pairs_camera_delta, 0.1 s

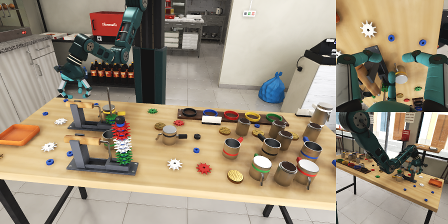R -416 -73 905, -3 86 51, 77 -31 56, 50, tips 0 -33 138, 29 17 138, -29 17 138. Base. Camera 521, 3 -86 -51

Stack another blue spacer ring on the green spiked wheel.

position x=-26 y=+36 z=+29 rotation rx=+0.0 ry=+0.9 rz=+0.8 thumb thumb_x=+0 thumb_y=+1 thumb_z=+0 index index_x=+0 index_y=+0 index_z=+0 middle middle_x=+0 middle_y=+0 middle_z=+0
